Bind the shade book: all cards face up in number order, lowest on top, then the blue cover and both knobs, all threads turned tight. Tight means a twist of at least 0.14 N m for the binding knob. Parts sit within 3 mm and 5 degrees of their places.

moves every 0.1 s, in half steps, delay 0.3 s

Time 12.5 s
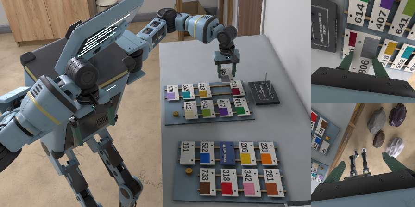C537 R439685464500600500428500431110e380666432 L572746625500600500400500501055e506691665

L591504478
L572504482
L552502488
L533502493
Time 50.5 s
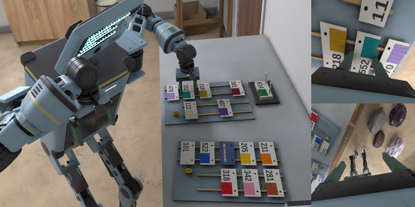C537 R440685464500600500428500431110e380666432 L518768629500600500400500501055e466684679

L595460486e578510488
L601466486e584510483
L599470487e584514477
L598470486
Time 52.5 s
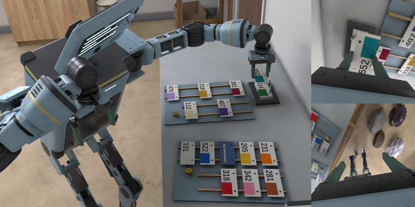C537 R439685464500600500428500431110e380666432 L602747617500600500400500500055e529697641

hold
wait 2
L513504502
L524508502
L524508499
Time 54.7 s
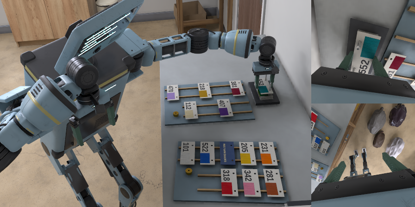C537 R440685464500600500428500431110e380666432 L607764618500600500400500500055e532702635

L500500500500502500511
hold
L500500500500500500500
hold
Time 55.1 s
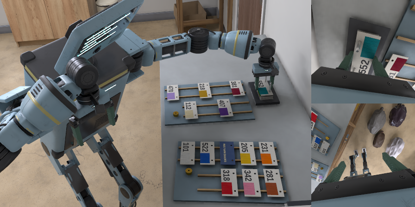C537 R439685464500600500428500431110e380666432 L607764618500600500400500501055e532702635

L500482500
L500450500
L490424490500502500500
L476412470
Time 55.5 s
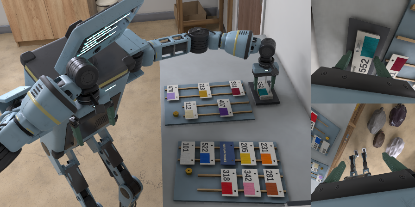C537 R440685464500600500428500431110e380666432 L607763617500600500400500501066e532701635

L461430449500502500500
L444466429500502500500
L433496414
L429508410499502501500
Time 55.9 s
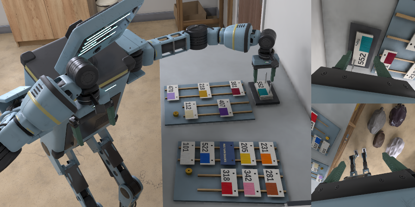C537 R439685464500600500428500431110e380666432 L604748613500600500400500502066e530697639

L429512410499504501500
L428514411
L429516410499504501500
L429516410
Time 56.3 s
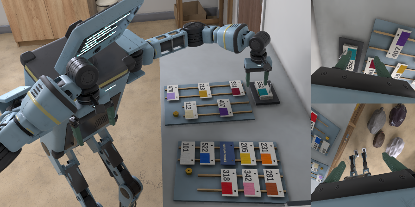C537 R440685464500600500428500431110e380666432 L589746595501600500400501504066e528697642

L429516410
L429516410499502501500e519506468
L430514414e522502459
L429514413500504500500e523510452
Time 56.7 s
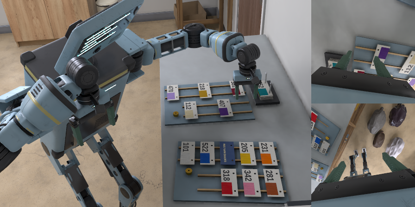C537 R440685464500600500428500431110e380666432 L574750576501600500400501506066e530699639

L429516413e523516447
L428516411
L428514411499502501500
L429516413
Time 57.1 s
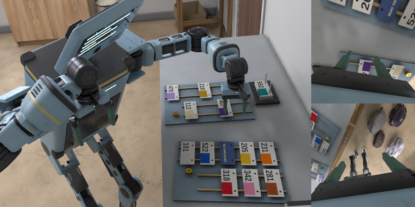C537 R439685464500600500428500431110e380666432 L557753555501600500400501508066e535701629

L429514413500504500500
L428514411e515516412
L436512420e509512418
L450510437499502501500e504510432
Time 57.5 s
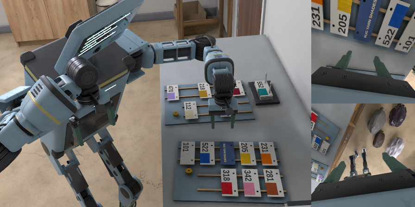C537 R440685464500600500428500431110e380666432 L543756538500600500400500509066e539706613

L464508457
L478506474
L489502486
hold
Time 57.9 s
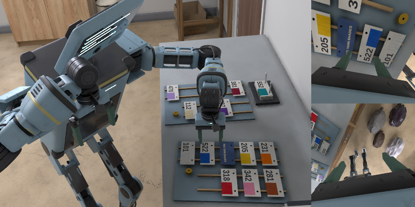C537 R439685464500600500428500431110e380666432 L530758523500600500401500511066e541708598

hold
hold
hold
hold
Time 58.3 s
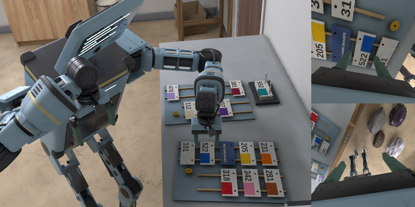C537 R439685464500600500428500431110e380666432 L528759520500600500401500511066e541709596

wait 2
L501520501
L503540503
L501544501
L501536501
L500528500
L500518500501500499500
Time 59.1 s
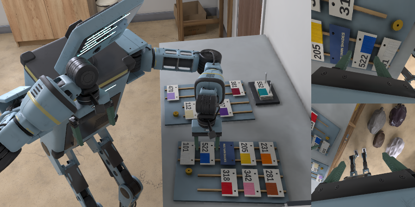C537 R439685464500600500428500431110e380666432 L529764520500600500401500511066e540711597

L500510500
hold
hold
hold
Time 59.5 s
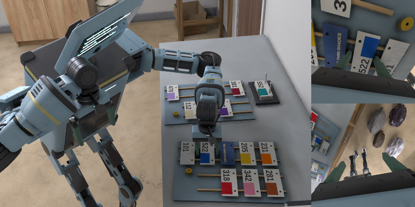C537 R439685464500600500428500431110e380666432 L529770520501600500401500511066e540713597

L500500500500500500482
hold
hold
hold
L500482500
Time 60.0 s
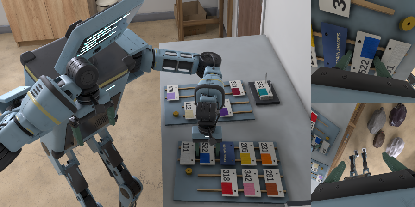C537 R439685464500600500428500431110e380666432 L529770521501600500401501511056e540713597

L501452501500500500492
L518442519500498500500
L546454547
L564474571500498503500e499470576
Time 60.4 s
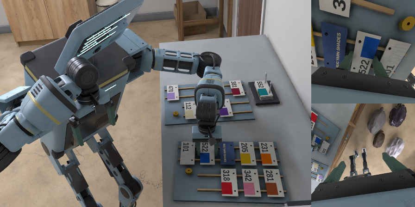C537 R440685464500600500428500431110e380666432 L529767520501600500401501511055e540712597

L568488581
L565496584500496500500
L563500584
L564498586501498499500
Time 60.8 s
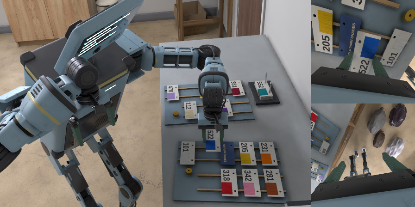C537 R440685464500600500428500431110e380666432 L539759532500600500400500510055e540706611

L565496587501496499500
L563492587
L561484586500498500500
L561476583500498500500
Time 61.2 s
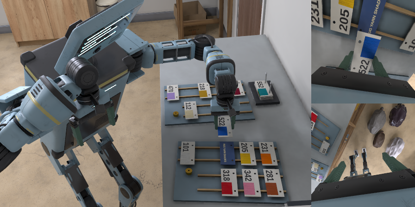C537 R439685464500600500428500431110e380666432 L554758553500600500400500507055e536703627

L561470583
L560468581500498500500
L560468584501496499500
L561472583
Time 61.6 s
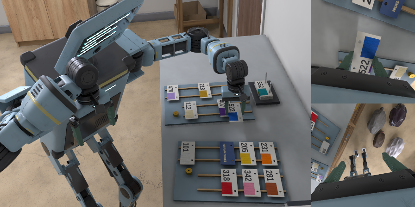C537 R439685464500600500428500431110e380666432 L568753571500600500400500506055e530700638

L561480583500498500500
L561488586500496500500
L563494587
L561500586501498499500
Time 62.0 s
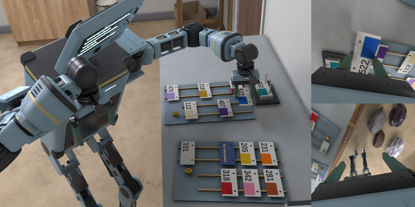C537 R439685464500600500428500431110e380666432 L581747589500600500400500504055e527697644

L561502586501498499500
L554502573501498499500
L542502557
L529502539501498499500
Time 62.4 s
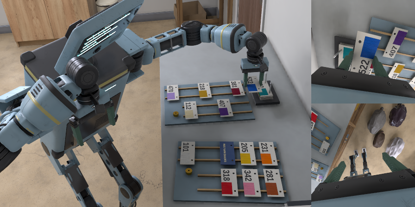C537 R439685464500600500428500431110e380666432 L594747608500600500400500502055e527697644

L517500523
L510500513
L504500504500500500500
hold
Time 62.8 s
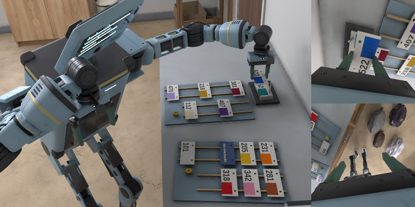C537 R440685464500600500428500431110e380666432 L601747617500600500400500501055e528698642

hold
L500500500
hold
hold
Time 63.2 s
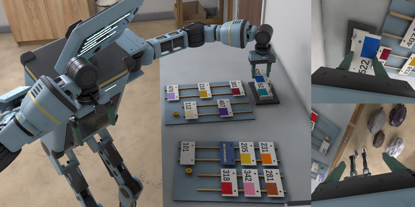C537 R439685464500600500428500431110e380666432 L602747618500600500400500501055e529698641

hold
L514504500
L525506500
L525508500
L518510502
L510510502
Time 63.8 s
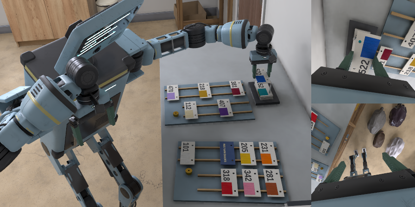C537 R439685464500600500428500431110e380666432 L605748618500600500400500501055e531699638

L503514500
L500516500
L500518500
L500518500
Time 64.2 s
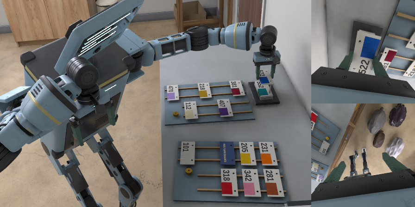C537 R439685464500600500428500431110e380666432 L607750618500600500400500501055e532700635

L500518500
L500522500
L500526500
L500532500
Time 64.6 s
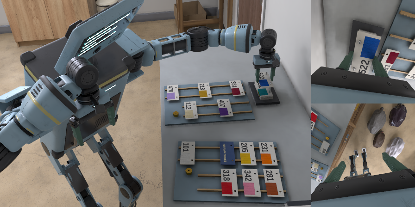C537 R439685464500600500428500431110e380666432 L607755618500600500400500501055e532701635

L500534500
L500528500
L500520500
L500510500
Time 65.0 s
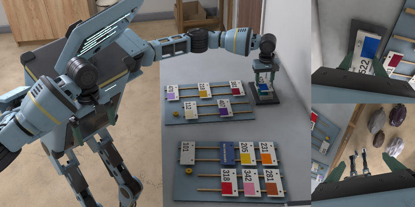C537 R440685464500600500428500431110e380666432 L607762618500600500400500501055e532703635

hold
hold
L500502500500500500511
hold
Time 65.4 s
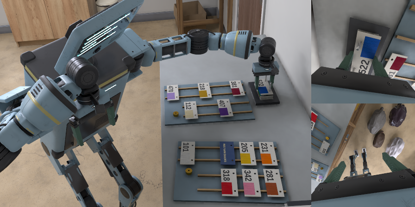C537 R439685464500600500428500431110e380666432 L607763618500600500400500501055e532703635

hold
hold
L500482500
L500448500500498500500
L495422486500496500500
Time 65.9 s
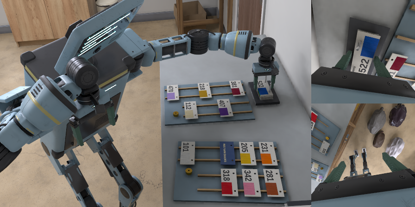C537 R440685464500600500428500431110e380666432 L607764618500600500400500501066e532703635

L483414463500496500500
L471432439500494500500
L463464416500494503500
L456488400500494503500
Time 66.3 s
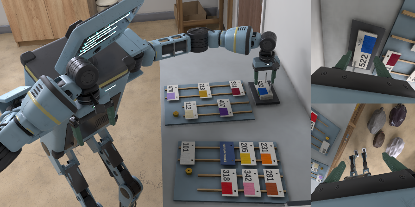C537 R439685464500600500428500431110e380666432 L606749614500600500400500498066e532700636

L452500396500494500500
L447500400e506496492
L443500402499496501500e506500486
L437500405499494501500e507502485
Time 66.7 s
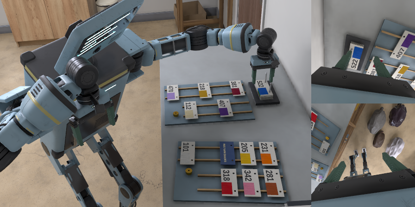C537 R440685464500600500428500431110e380666432 L598744597500600501400500494066e532700635

L432504410e507506485
L427502414499496501500
L423498418499494501500
L417500424
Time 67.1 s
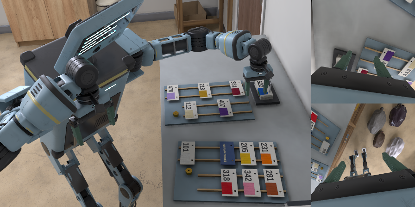C537 R440686464500600500428500431110e380666432 L585745576500600501400500491066e534700632

L412502430500496500500
L406502435500496500500
L402500442499494501500
L400500449499494501500
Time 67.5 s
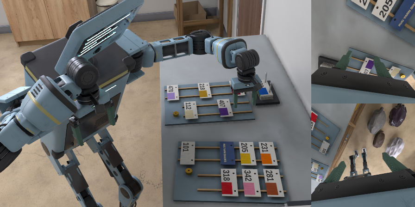C537 R439685464500600500428500431110e380666432 L568745559500600500401500488066e536702627

L397500455
L393500462500496503500e509504469
L391502469500494503500e509500466
L390500476500494500500e509506463
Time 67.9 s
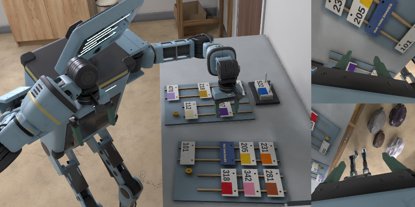C537 R439685464500600500428500431110e380666432 L546745547500600500401500484066e537705622

L388500483500496500500
L388500486500496503500
L388502489500494503500
L400500492
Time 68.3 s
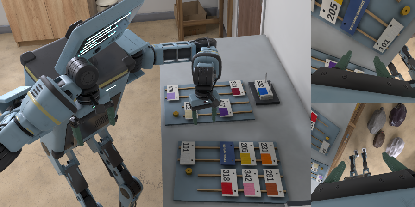C537 R439685464500600500428500431110e380666432 L522745541501600500402501480066e539706613

L418500493500496500500e505502442
L442500495e505488459
L465500498e503484475
L482500498e502488487
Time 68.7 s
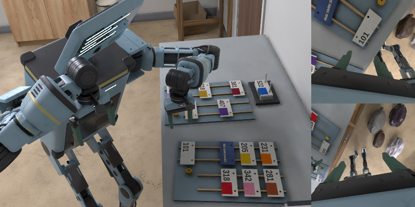C537 R439685464500600500428500431110e380666432 L498745539500600500403500477066e541708600

hold
hold
hold
hold
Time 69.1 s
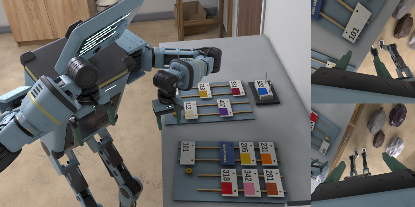C537 R440685464500600500428500431110e380666432 L493745538500600500403500476066e541706596

B499501500
B496503499
B493507497
B489512494
B485516493
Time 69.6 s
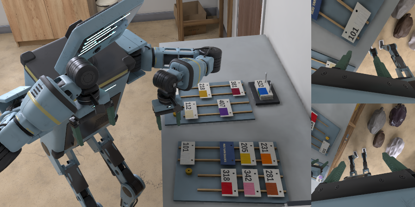C537 R439685464500600500428500431110e380666433 L493745539500600500403500476066e541706597

B482519492
B479522490
B476525488
B473528487
